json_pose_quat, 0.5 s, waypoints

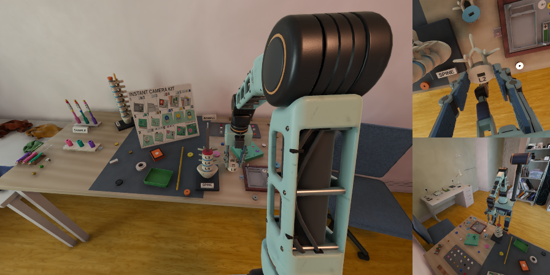R 480 3 172, -1 0 -100, -5 -100 0, 46. Base. Camera 5 133 703, 77 -2 -63, -2 -100 0
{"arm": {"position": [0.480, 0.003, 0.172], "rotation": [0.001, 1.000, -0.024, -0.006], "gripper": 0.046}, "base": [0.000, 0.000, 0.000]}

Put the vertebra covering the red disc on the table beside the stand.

{"arm": {"position": [0.453, -0.003, 0.068], "rotation": [0.002, 1.000, -0.024, -0.004], "gripper": 0.039}}
